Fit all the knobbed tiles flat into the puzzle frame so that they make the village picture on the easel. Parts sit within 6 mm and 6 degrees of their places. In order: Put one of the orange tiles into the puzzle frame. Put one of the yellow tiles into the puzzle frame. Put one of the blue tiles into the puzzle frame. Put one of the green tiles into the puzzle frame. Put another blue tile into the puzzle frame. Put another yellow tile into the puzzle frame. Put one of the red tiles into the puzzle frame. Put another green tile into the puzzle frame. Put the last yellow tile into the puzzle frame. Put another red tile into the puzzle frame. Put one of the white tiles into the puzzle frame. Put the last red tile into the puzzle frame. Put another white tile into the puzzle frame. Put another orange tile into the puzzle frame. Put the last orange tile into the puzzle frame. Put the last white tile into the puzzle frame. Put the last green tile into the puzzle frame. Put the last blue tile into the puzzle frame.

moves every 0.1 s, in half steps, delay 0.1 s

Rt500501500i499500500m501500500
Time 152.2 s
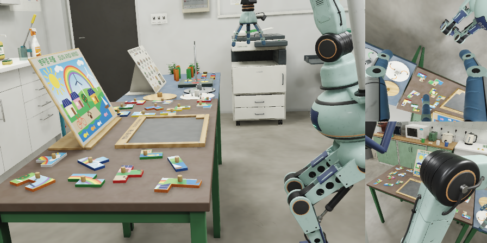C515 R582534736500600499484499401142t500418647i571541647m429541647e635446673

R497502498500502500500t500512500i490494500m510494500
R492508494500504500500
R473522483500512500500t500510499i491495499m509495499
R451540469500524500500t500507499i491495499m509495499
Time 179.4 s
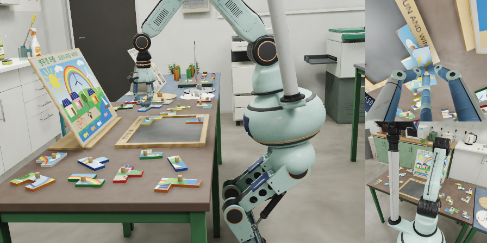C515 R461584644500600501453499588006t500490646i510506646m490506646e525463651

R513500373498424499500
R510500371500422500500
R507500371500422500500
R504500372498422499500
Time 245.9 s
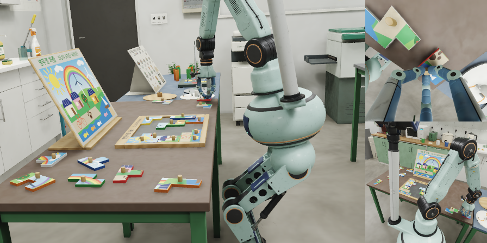C515 R528592720500600500487500599006t500489646i511507646m491505646e547454681

R488460476
R475476452
R462490426500498500500
R453498404
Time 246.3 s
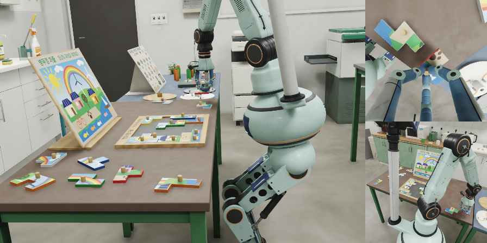C515 R525584714500600500487500599006t500489646i511507646m491505646e552450672

R453500394
R455500388
R458500388497498500500
R465502385
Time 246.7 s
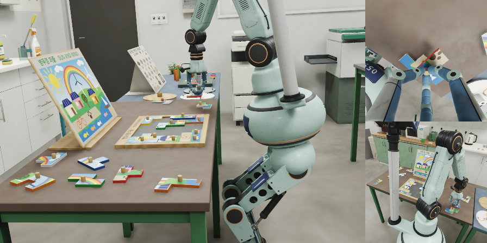C515 R515584692500600501486499599006t500489646i511506646m491505646e553448663

R469500383
R471500383496498502500
R477500382
R481502380
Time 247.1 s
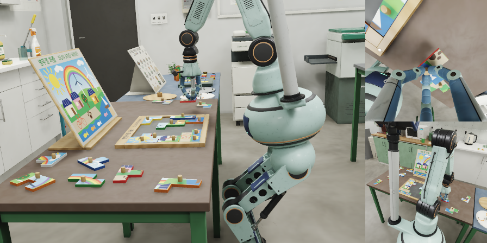C515 R508584667500600501484499599006t500489646i511506646m491505646e554447657

R486502379
R492500378497498500500
R496500379
R502502378
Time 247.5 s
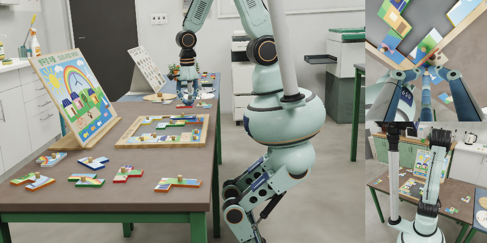C515 R506584644500600501484499599006t500489646i511506646m491505646e552448652

R508502377496498499500
R512500381m517489488
R515500380
R518502387
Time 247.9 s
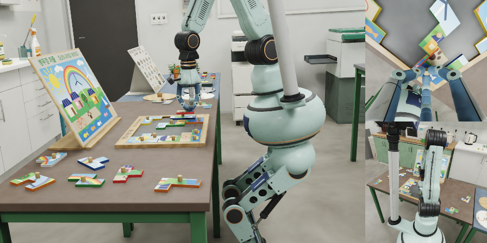C515 R506584618500600501482499598006t500489646i511506646m491505646e548450644

R520502404
R516510430497498500500
R509526460
R504534481
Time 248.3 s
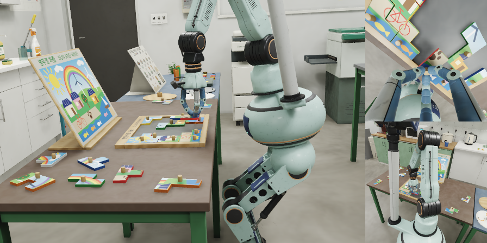C515 R511584594499600501481499598006t500489646i511506646m491505646e545453635

R502530494
R500518500498500499500
R500508500
R500502500
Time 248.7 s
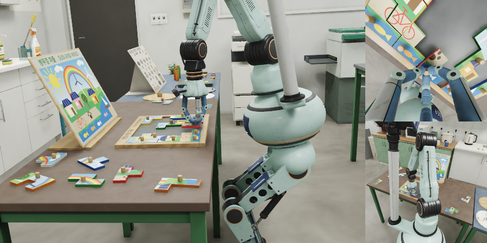C515 R511590592500600500481500598006t500489646i511506646m491505646e541456631

hold
hold
R502504501500502503500
R504508501501504506500
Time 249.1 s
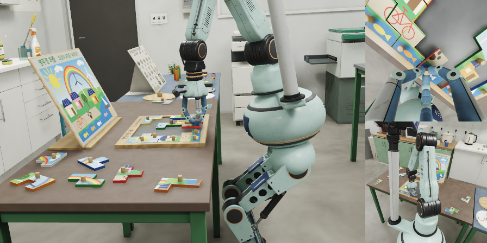C515 R511591592500600500481500598006t500489646i511506646m491505646e541456630

R504510501
R502510501
R501510498500502500500
R504510498
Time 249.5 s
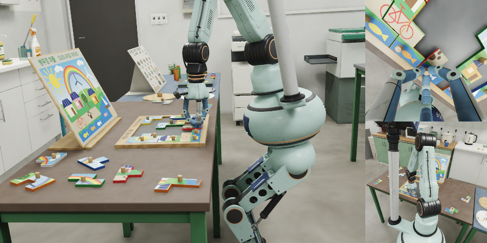C515 R512593592498600500483499599006t500489646i511506646m491505646e540456629

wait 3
Rt500511494i486492491m513491491
Rt500504498i495497497m505497497
Rt500499500i501500500m499501500
Rt500497500i503501500m497502500
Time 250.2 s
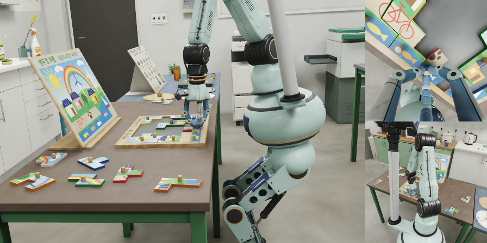C515 R512594592498600500484499599008t500488646i511507646m490506646e540457629

Rt500495500i504502500m496502500
Rt500493500i505503500m494503500
Rt500495500i503502500
Ri501501501m497502501
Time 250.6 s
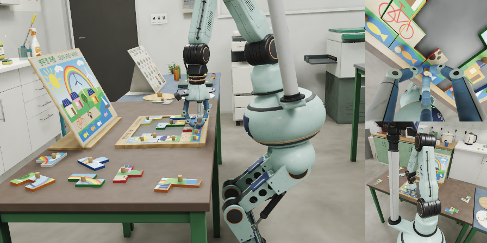C515 R512594592498600500484499599019t500482646i516509646m486508646e540457629

R500498500
R500488500
R500474500
R498468506500502500500
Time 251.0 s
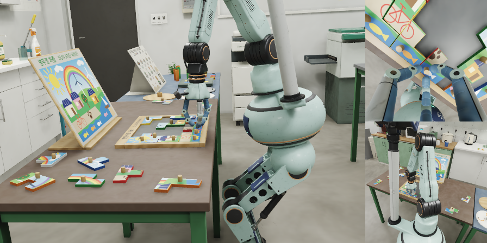C515 R512592592498600500484499599022t500481646i516510647m483510647e541456629

R494470518500506500500
R486482547500512500500
R479494574500518500500
R472500596501522498500
